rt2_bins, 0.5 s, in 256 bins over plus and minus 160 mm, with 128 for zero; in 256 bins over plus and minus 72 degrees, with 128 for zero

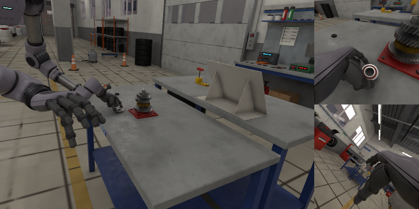R 537 -239 259, 66 -27 -70, 68 -19 71, 96, tips 15 -12 123, 26 105 124, 5 106 125, -16 106 122, -40 102 103. L 328 488 13, 53 -6 -85, 0 -100 7, 30, tips 14 -14 125, 23 -73 126, 5 -44 70, -11 -40 62, -27 -38 56. Base. Camera 767 -606 484, -17 92 -34, 98 20 7

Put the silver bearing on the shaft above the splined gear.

0 128 128 128 128 128 128 0 128 128 128 128 128 128 128 128 128 128 128 128 128 128 128 139 130 171 128 128 128 217 128 128 128 128 128 128 128 128 125 128 127 125 128 128 126 128 128 128
